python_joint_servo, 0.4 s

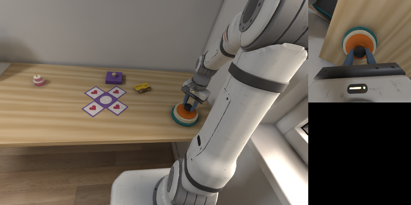R joints 18 8 129 0 43 -147, 416 -118 73, 0 0 -100, 78 62 0, 35. Torso joints 397. Camera -52 179 579, 68 -18 -71, -12 -98 14
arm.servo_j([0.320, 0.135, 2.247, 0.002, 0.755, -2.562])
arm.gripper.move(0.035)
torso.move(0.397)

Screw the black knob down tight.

arm.servo_j([0.323, 0.136, 2.247, 0.009, 0.755, -1.668])
arm.gripper.move(0.025)
